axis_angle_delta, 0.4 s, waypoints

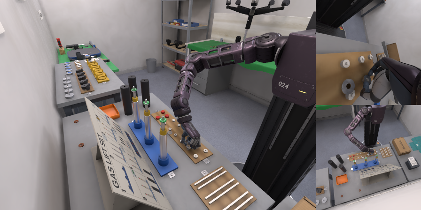R 441 -146 9, 40 17 -90, -47 88 -4, 9, tips 15 24 90, 15 54 92, 5 37 55, -8 34 50, -18 34 45. Base. Camera 775 243 561, -37 -76 -54, -89 45 -2

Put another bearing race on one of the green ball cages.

position: 0.1 0.0 1.7; rotation: 0.10 0.14 -0.99 0.3; gripper: 0.0; thumb: 0.0 0.3 -0.1; index: 0.1 -0.5 -0.2; middle: 0.0 0.1 -0.1; ring: -0.1 0.1 -0.2; little: 0.0 0.0 -0.1
base: 0.0 0.0 0.0
